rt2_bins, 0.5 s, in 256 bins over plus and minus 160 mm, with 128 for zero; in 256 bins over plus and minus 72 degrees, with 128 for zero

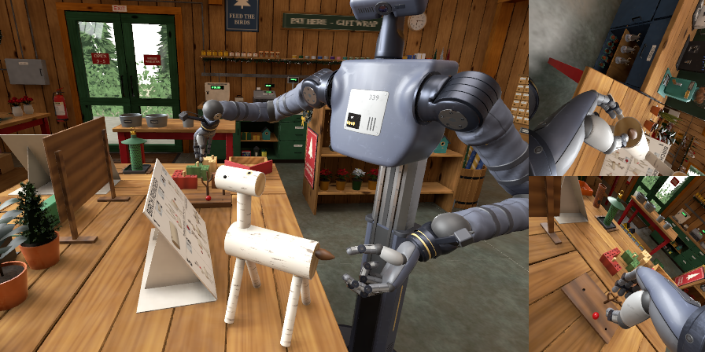R 359 -582 220, 7 2 -100, -13 -99 -2, 32, tips 15 23 124, 21 70 126, 4 70 125, -13 71 122, -28 73 109. L 374 214 186, 73 -68 9, -39 -32 86, 38, tips 15 -21 124, 24 -74 125, 6 -74 125, -10 -40 66, -22 -40 60. Base. Camera 832 551 562, -54 -77 -33, -82 56 2

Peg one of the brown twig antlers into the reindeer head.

0 96 92 86 127 134 99 170 128 128 128 128 128 128 128 128 128 128 128 128 128 128 128 128 128 128 128 128 128 155 128 128 128 128 128 128 128 128 128 128 128 128 128 128 128 128 128 128
